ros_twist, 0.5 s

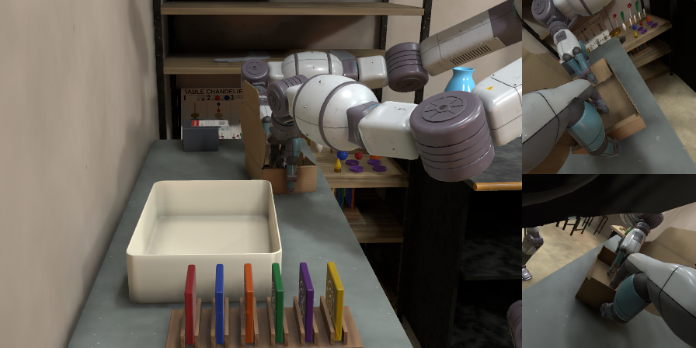R 772 -243 42, -4 24 -97, -26 94 24, 13, tips 22 36 153, 23 83 154, 9 56 82. L 720 -77 27, -3 8 -100, -34 94 9, 43, tips 22 -14 154, 22 -101 154, 9 -55 93. Base. Camera 650 1312 504, 9 -94 -32, -100 -10 1

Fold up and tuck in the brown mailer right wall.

right_twist: {linear: {x: -0.001, y: 0.002, z: -0.006}, angular: {x: -0.28, y: -0.07, z: 0.01}}
right_gripper: {position: 0.000}
right_thumb: {thumb_x: 0.002, thumb_y: 0.008, thumb_z: -0.001}
right_index: {index_x: -0.001, index_y: -0.008, index_z: 0.000}
right_middle: {middle_x: 0.000, middle_y: 0.001, middle_z: -0.004}
left_twist: {linear: {x: 0.000, y: 0.000, z: 0.000}, angular: {x: 0.00, y: 0.00, z: 0.00}}
left_gripper: {position: 0.041}
left_thumb: {thumb_x: 0.002, thumb_y: 0.002, thumb_z: 0.000}
left_index: {index_x: -0.001, index_y: -0.006, index_z: 0.001}
left_middle: {middle_x: 0.000, middle_y: 0.000, middle_z: 0.000}
cmd_vel: {linear: {x: 0.000, y: 0.000}, angular: {z: 0.000}}
